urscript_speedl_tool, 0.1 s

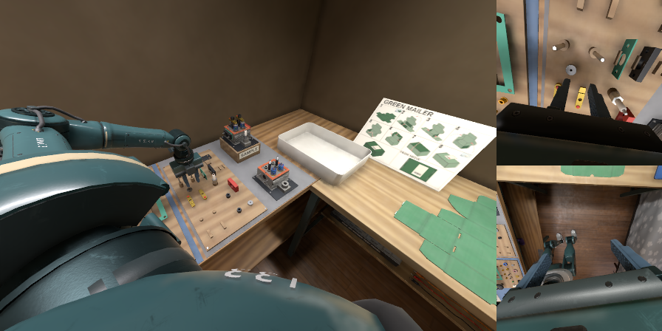R 453 85 -8, 0 100 0, 79 0 -62, 110. L -236 521 476, 0 100 0, 80 0 60, 34. Base. Head 38 42. Camera 578, 0 67 74, 100 0 0

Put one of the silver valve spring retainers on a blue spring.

speedl(in_tool([0.000, 0.000, 0.000, 0.00, 0.00, 0.00]), a=5) # right
rq_move(0) # right
speedl(in_tool([0.028, -0.052, 0.044, 0.00, 0.00, 0.00]), a=5) # left
rq_move(176) # left
set_base([0.000, 0.000, 0.00])
set_head([0.00, 0.00])
